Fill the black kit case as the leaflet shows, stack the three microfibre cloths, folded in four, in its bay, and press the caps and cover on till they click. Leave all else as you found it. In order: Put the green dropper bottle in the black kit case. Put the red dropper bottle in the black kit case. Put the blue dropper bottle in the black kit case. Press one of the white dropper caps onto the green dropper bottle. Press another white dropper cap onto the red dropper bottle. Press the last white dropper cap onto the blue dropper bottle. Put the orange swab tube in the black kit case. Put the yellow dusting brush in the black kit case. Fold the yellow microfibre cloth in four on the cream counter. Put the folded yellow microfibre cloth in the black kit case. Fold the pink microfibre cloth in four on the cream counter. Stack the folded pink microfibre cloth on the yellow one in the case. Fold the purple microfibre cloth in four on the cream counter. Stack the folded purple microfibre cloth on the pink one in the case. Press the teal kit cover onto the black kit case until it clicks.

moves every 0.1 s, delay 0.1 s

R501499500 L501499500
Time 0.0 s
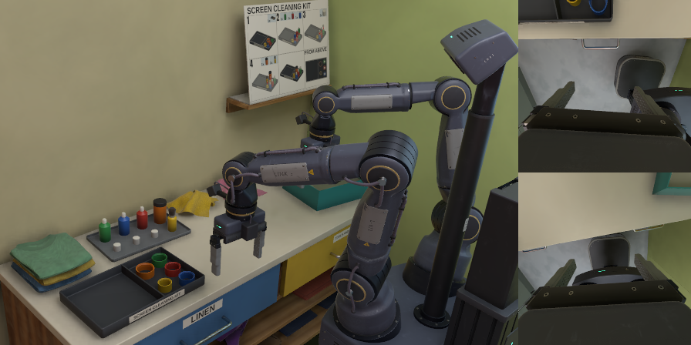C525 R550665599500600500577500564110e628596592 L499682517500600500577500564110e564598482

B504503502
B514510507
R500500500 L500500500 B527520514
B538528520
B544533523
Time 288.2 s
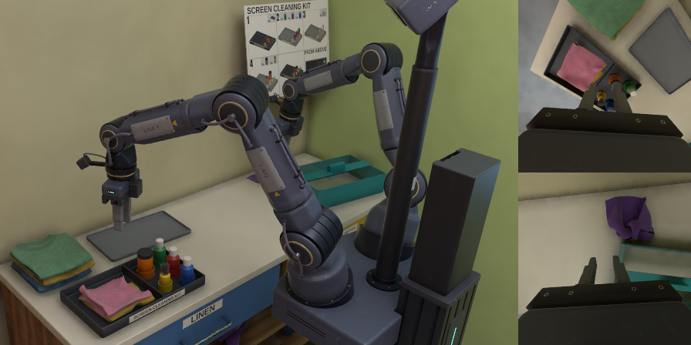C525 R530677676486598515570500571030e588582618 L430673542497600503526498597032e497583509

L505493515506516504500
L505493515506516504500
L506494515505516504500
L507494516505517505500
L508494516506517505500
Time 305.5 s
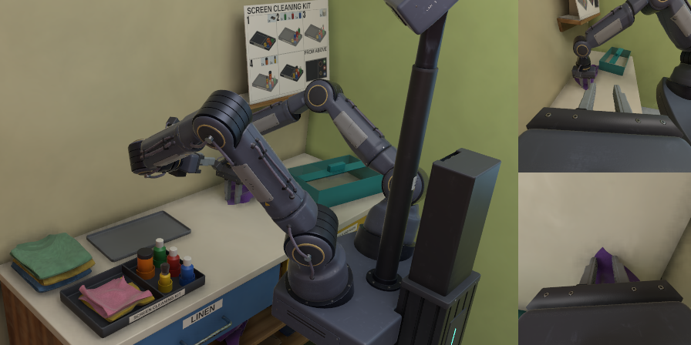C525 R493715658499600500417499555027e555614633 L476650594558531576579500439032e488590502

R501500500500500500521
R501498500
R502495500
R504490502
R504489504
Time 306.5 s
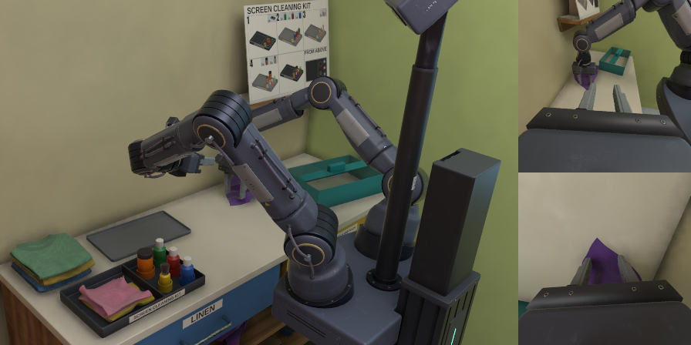C525 R495711661500600500417499555048e557612634 L476650594558531576579500439032e488590502

hold
R504497498500501500495
R506495496
R507496494500501500500
R507500494
R505506496
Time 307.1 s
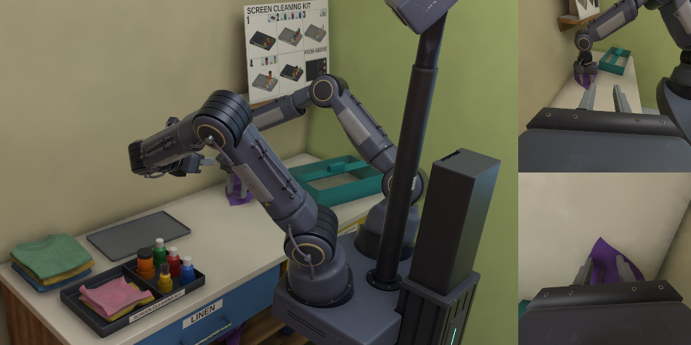C525 R497710659500600500417500557043e559609633 L476650594558531576579500439032e488590502

R503510498
R502511499
R501509500
R501506500
R501504500
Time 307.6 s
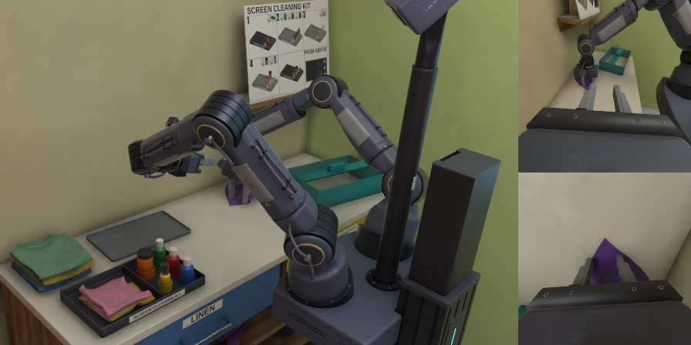C525 R498715659500600500417500556043e558611634 L476650594558531576579500439032e488590502

R501502500
R501502500500500500493
hold
hold
hold
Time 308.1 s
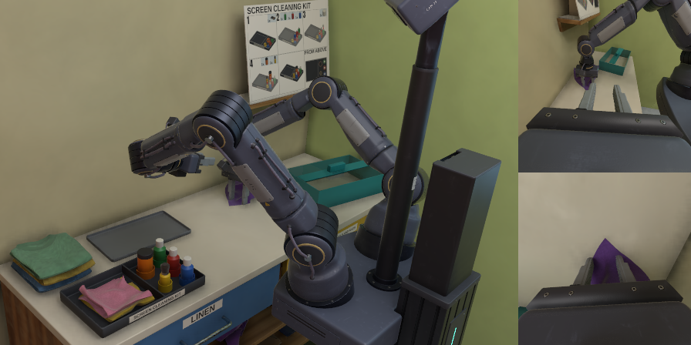C525 R498715659500600500417500556037e558611634 L476650594558531576579500439032e488590502

R502502499500500500494
hold
hold
R502502500500500500494
hold
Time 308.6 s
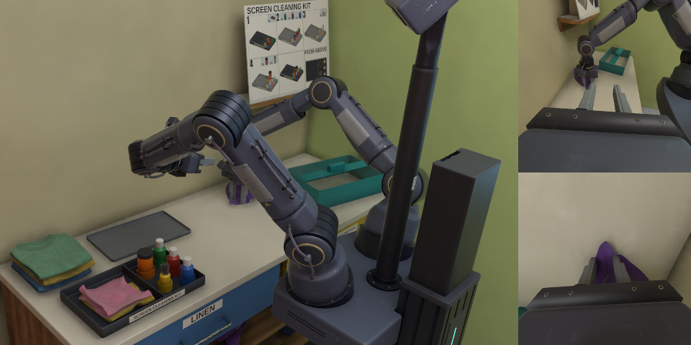C525 R498715659500600500417500557026e558611634 L476650594558531576579500439032e488590502

hold
hold
R501502500500500500494
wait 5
R502501499500500500512
R502501499500500500521
hold
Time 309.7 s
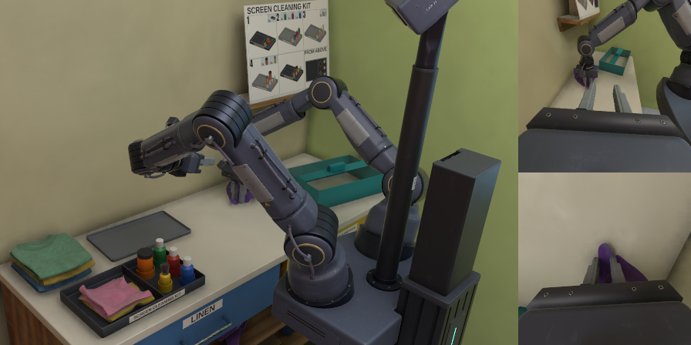C525 R498715659500600500418500557019e558611634 L476650594558531576579500439032e488590502

R501500499
hold
hold
R501497500
R501494500500501500500
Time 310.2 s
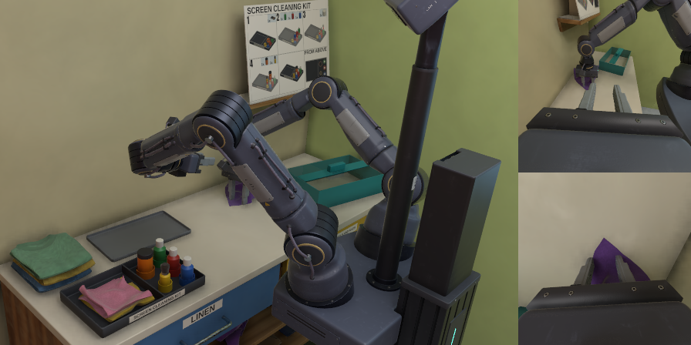C525 R498715659500600500417500557040e558611634 L476650594558531576579500439032e488590502

R499489499500506500500
R498486499500511500500
R497487499500516500500
R496490500500518500497
R496494500500519500500
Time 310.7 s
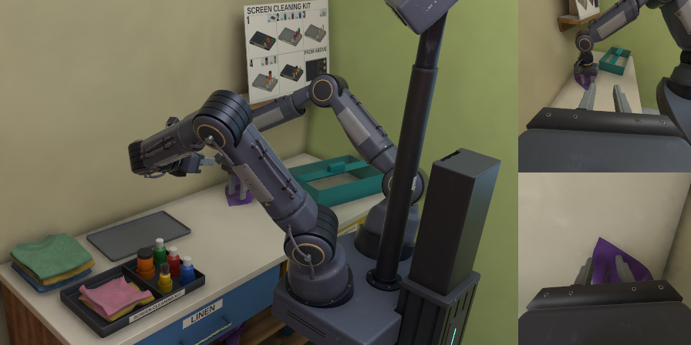C525 R496709659500600500431500573040e557609631 L476650594558531576579500439032e488590502

R496497500500519500500
R496499500500519500500
R496500499500519501500
R497502500500519500500
R497503500500518500500
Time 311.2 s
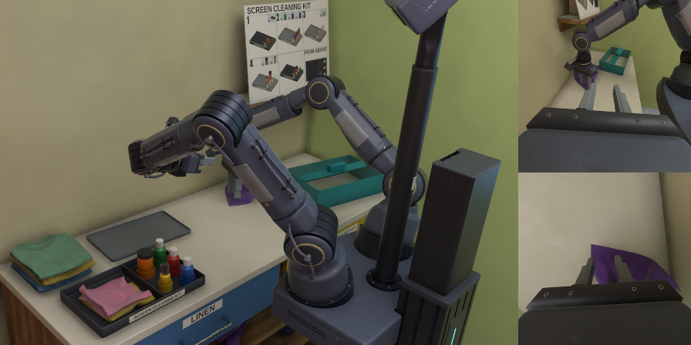C525 R494709659500600500460500592037e555610629 L476650594558531576579500439032e488590502

R498503500500516500500
R499502499500513500500
R500500499500507500500
hold
hold
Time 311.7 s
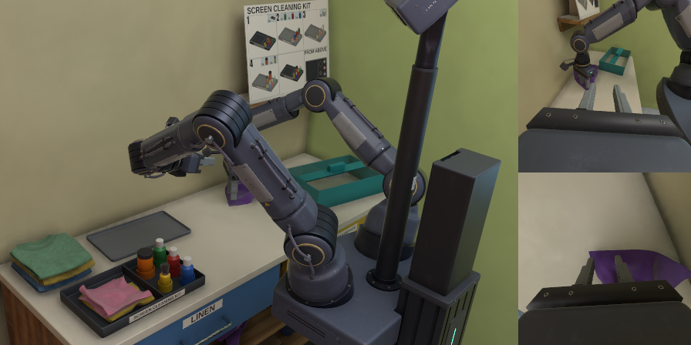C525 R493710658500600500478500598037e553611628 L476650594558531576579500439032e488590502

R501503500500502501500
R500507499500503501500
R500511499500502500500
R499511499500501500500
R500508500500501500500
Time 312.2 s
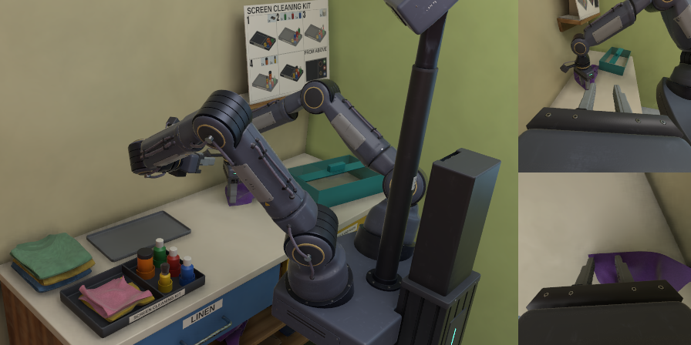C525 R492714658500600500481500598037e551613628 L476650594558531576579500439032e488590502

R501504500
R501502500
hold
R501502499500500500494
hold
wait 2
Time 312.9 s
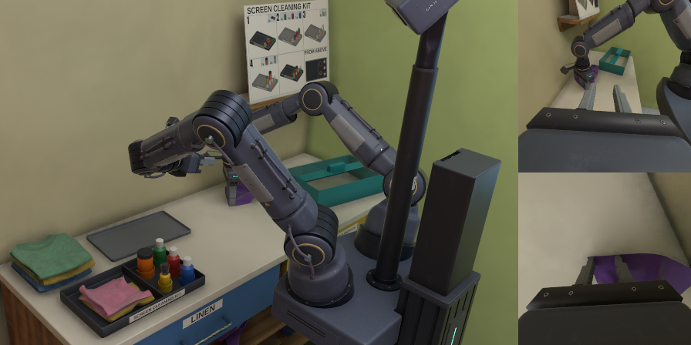C525 R492715658500600500482500598037e551614628 L476650594558531576579500439032e488590502

hold
R502502500
R502502500500500500494
hold
hold
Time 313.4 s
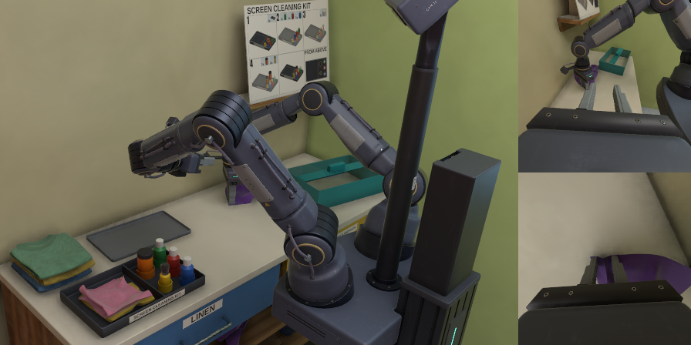C525 R492715658500600500482500598026e551614628 L476650594558531576579500439032e488590502

hold
R502502499500500500494
hold
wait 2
R502501499500499500494
hold
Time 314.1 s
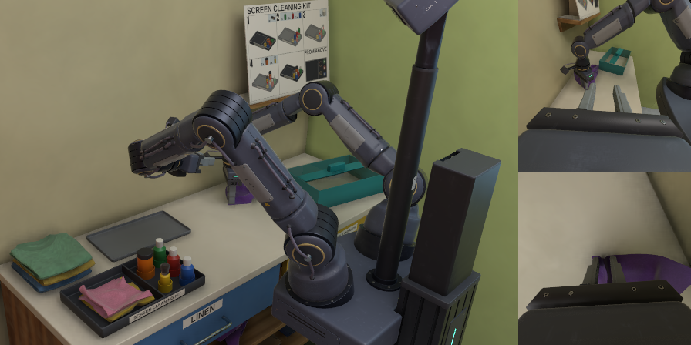C525 R492715658500600500482499598014e551613628 L476650594558531576579500439032e488590502

R501501500
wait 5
R502501500500500500493
R502500500500500500493
R501500500500500500493
hold
hold
R502499499
hold
R501499500
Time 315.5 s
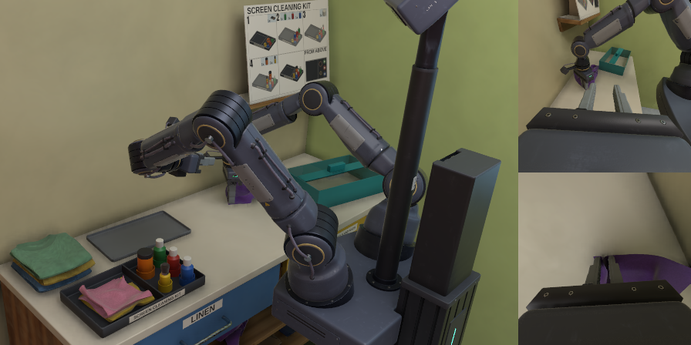C525 R492715658500600500481500598014e551613628 L476650594558531576579500439032e488590502

hold
R501499500500500500495
hold
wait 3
R501498500
R501496499
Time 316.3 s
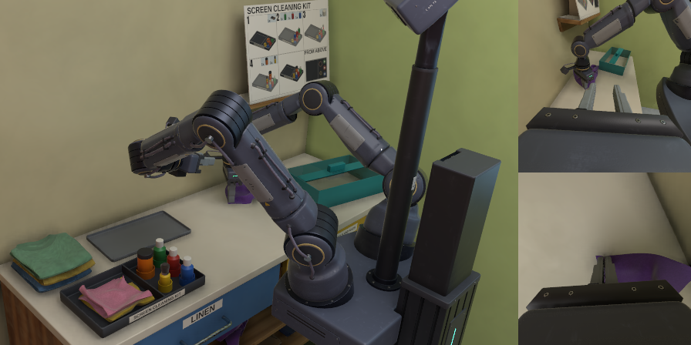C525 R492715658500600500481500598002e551613628 L476650594558531576579500439032e488590502

R501493498
R502490496500498500500
R502483493500496500500
R503476489500494500500
R504470486500492500500e509481489
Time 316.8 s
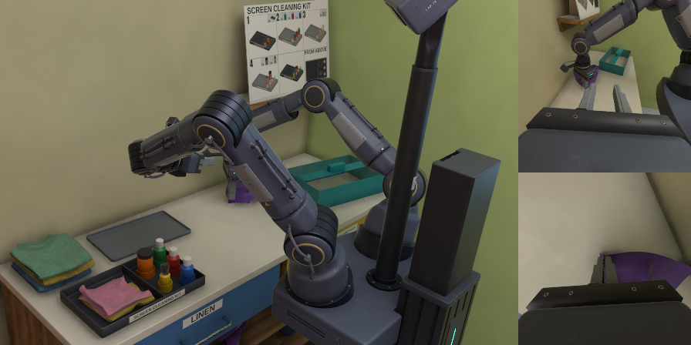C525 R492709656500600500478500598002e553608626 L476650594558531576579500439032e488590502

R505466484499490500500e511479488
R506464483499488500500e514479490
R507464483500486500500
R508465483500485500500
R509467484500486500500
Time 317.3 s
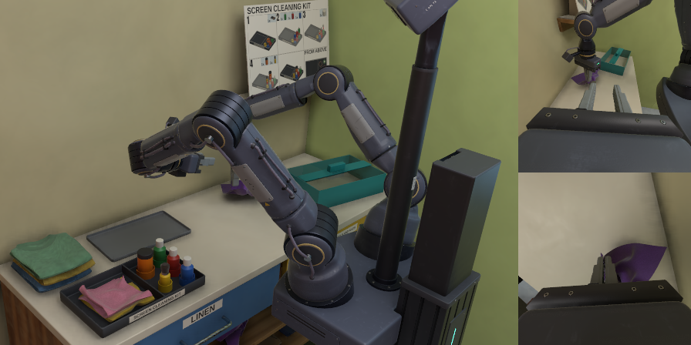C525 R495692648500600500458500591002e562597621 L476650594558531575579500439032e488590502

R509468486500486500500
R509468488500485500500
R509470490500485499500
R509471491500484499500
R508471492500484500500
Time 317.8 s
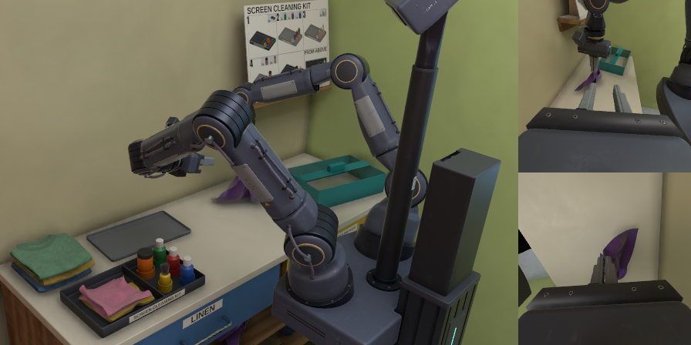C525 R499675641500600501436500576002e570590618 L476650594558531575579500439032e488590502

R508472492499484500500
R509474493499485500500
R509474494500484500500
R509474494500484500500
R508475494500485500500
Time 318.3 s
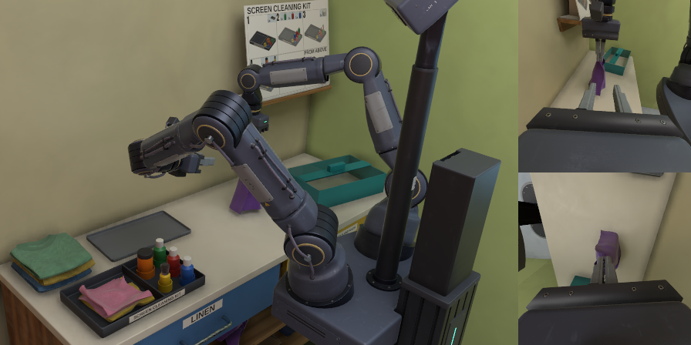C525 R503661638500600500416500554002e578585617 L476650594558531575579500439032e488590502

R508475494500485500500
R507475495500485500500
R507474495500484500500
R508474495500484500500
R508473495501484501500
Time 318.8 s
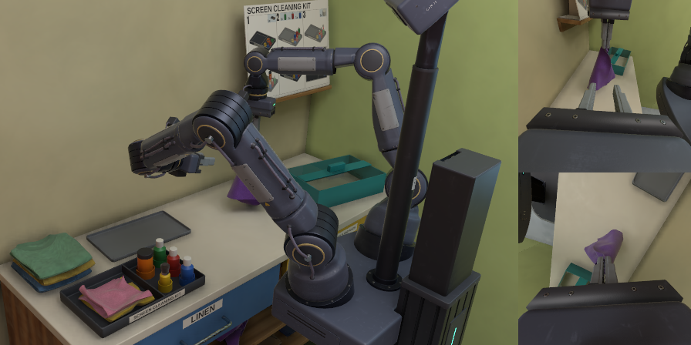C525 R507648635500600500404500529002e583583616 L476650594558531576579500439032e488590502

R508474495501485501500
R508475496501485500500
R507475496501484500500
R507475496502484501500
R508474496502484501500
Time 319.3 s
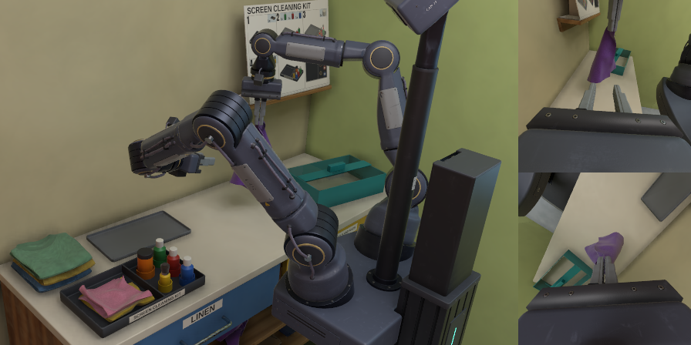C525 R510635633499600502400499500002e588581615 L476650594558531576579500439032e488590502

R508474496501485501500
R507475497501485501500
R507475497501485501500
R507476498501485500500
R507478498501486500500
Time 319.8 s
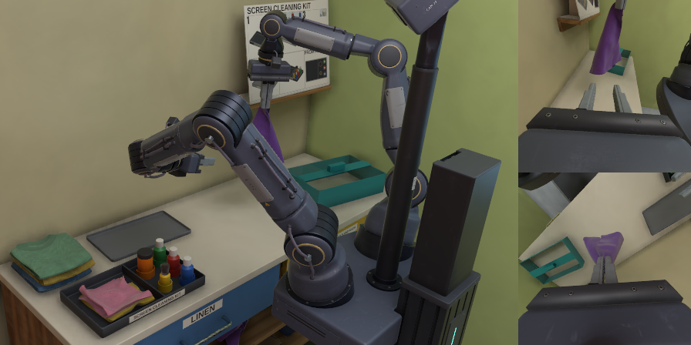C525 R513622631496600504404497473002e591580614 L476650594558531576579500439032e488590502

R506481498501488500500
R505486499501491501500
R503491499501495501500
hold
hold
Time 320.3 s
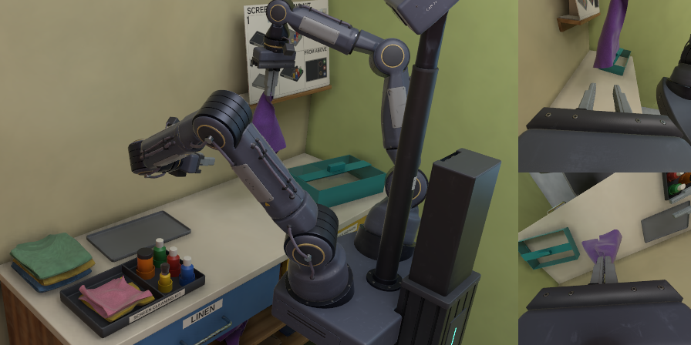C525 R515614631495600505410497457002e592580614 L476650594558531576579500439032e488590502

R501500500500500500500
hold
hold
hold
hold
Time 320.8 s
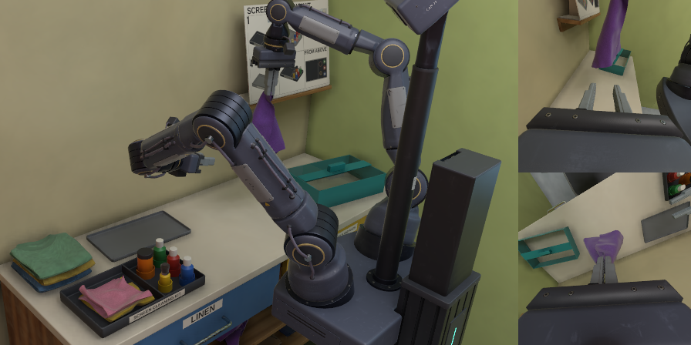C525 R515614631495600505410497457002e592580614 L476650594558531576579500439032e488590502

hold
hold
hold
hold
hold
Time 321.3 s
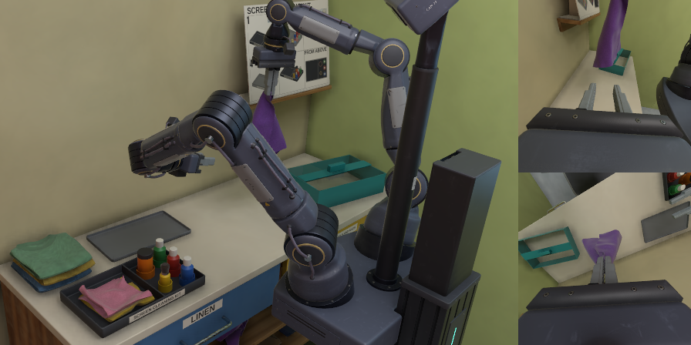C525 R515614631495600505410497457002e592580614 L476650594558531576579500439032e488590502

hold
hold
hold
hold
hold
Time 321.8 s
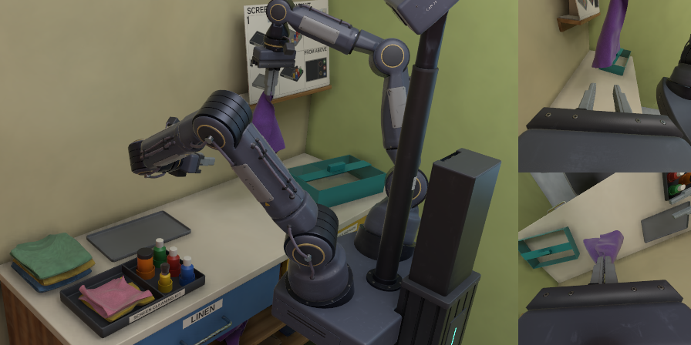C525 R515614631495600505410497457002e592580614 L476650594558531576579500439032e488590502

hold
hold
hold
hold
hold
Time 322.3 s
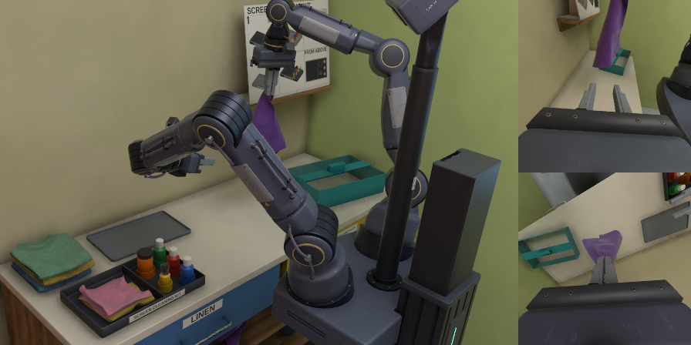C525 R515614631495600505410497457002e592580614 L476650594558531576579500439032e488590502

hold
hold
hold
hold
hold
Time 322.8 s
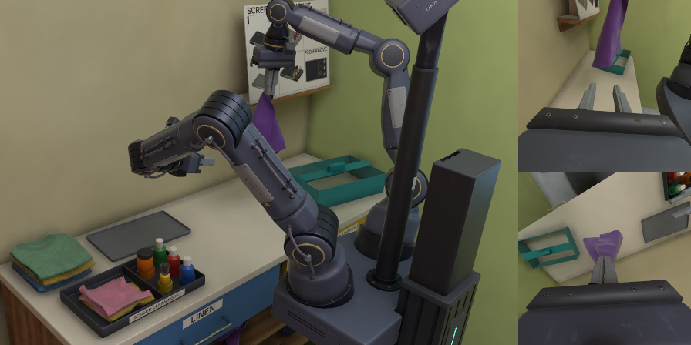C525 R515614631495600505410497457002e592580614 L476650594558531576579500439032e488590502

hold
hold
hold
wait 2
R501499500500501500500
R501499500500503500500
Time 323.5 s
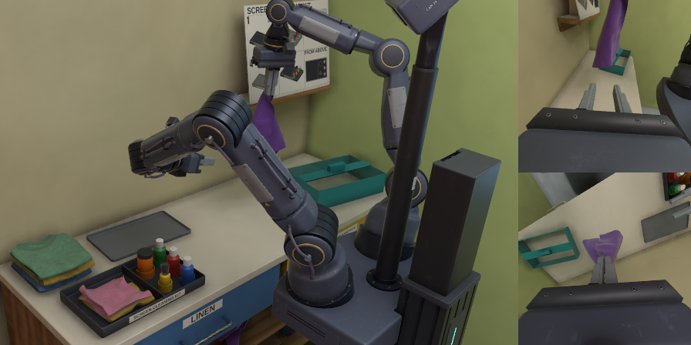C525 R515614631495600505410497457002e591580614 L476650594558531576579500439032e488590502

R501499500500505500500
R501500500500508501500
R501500500499512501500
R501499499499515501500
R501499500499517501500
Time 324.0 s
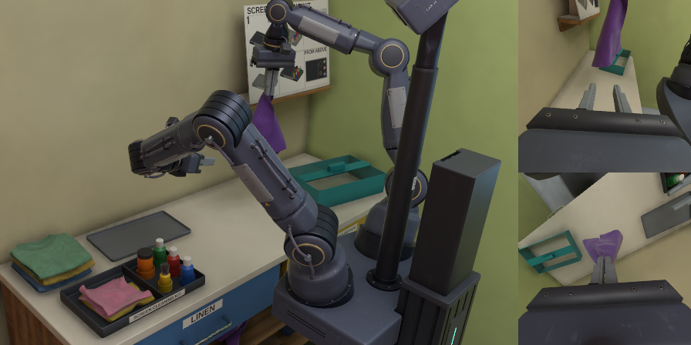C525 R515614631495600505404496471002e591580614 L476650594558531576579500439032e488590502

R501499500499518501500
R500499500499519501500
R500499500499519501500
R500500500499519501500
R501500499500519501500
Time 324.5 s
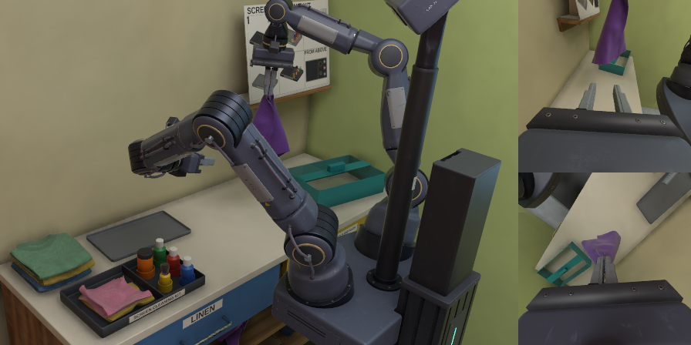C525 R514614631495600504400495504002e590579613 L476650594558531576579500439032e488590502

R501500499500519501500
R501499500499519501500
R500499500499519501500
R500499500499519501500
R500500500499519501500
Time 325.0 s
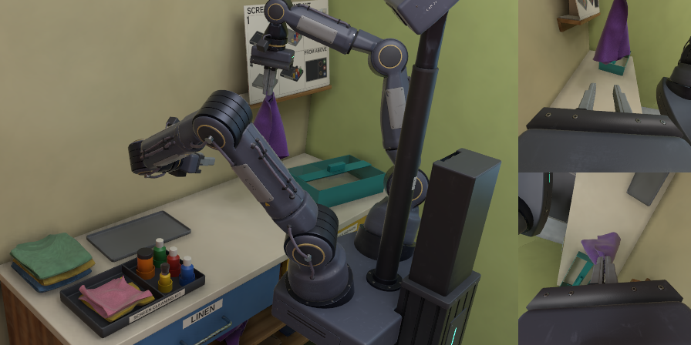C525 R514614631495600505408493538002e590579611 L476650594558531576579500439032e488590502

R501500500499519501500
R501500500499519501500
R500499500499519501500
R500499500499519501500
R500499500499519501500
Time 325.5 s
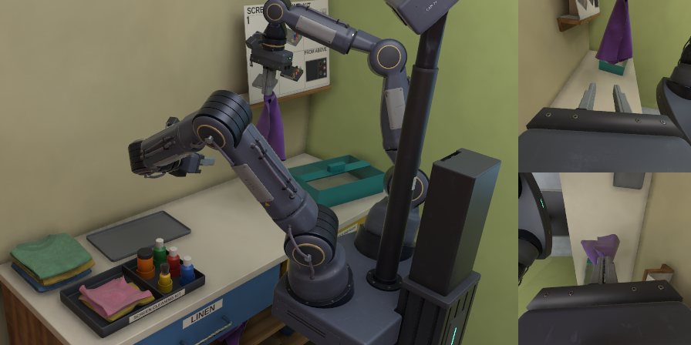C525 R513614631495600505427493567002e589579610 L476650594558531576579500439032e488590502

R501499500499519501500
R501499500499519501500
R501500500499519501500e497499494
R500500500500519501500
R500499500500519501500
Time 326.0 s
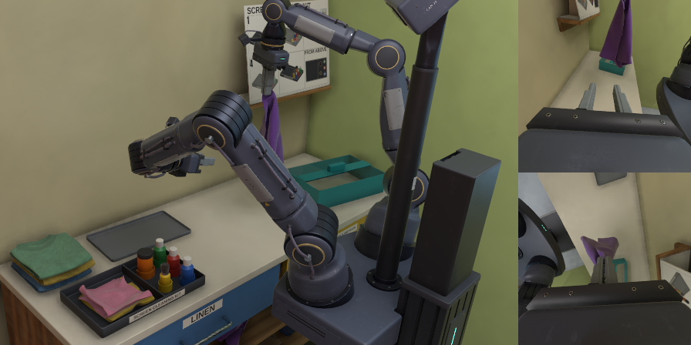C525 R513614631495600505454494589002e588579608 L476650594558531576579500439032e488590502

R500499500499519501500
R501499500499519501500
R501500500499519501500
R500500500499519501500
R500500500499518501500
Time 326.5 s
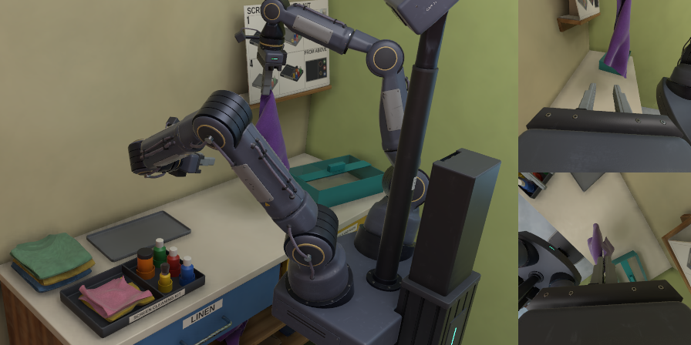C525 R512614631495600505487494599002e587579607 L476650594558531576579500439032e488590502

R500499500499519501500
R501499500499519501500
R501499500499519501500
R500499500499519501500
R500499500499519501500
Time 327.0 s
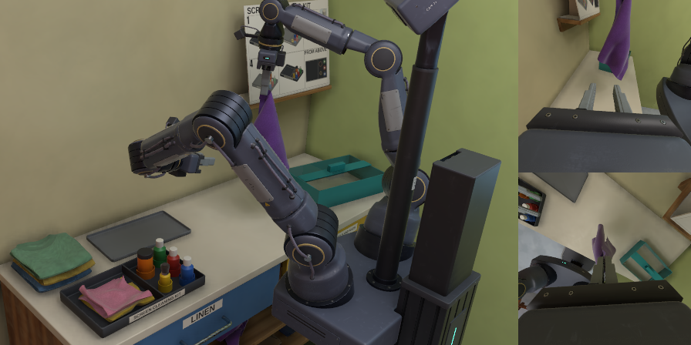C525 R511614632495600505522496597002e585579606 L476650594558531576579500439032e488590502

R500500500500519501500
R501500500500518501500
R501499500499516501500
R501499500499513501500
R501499500500510501500
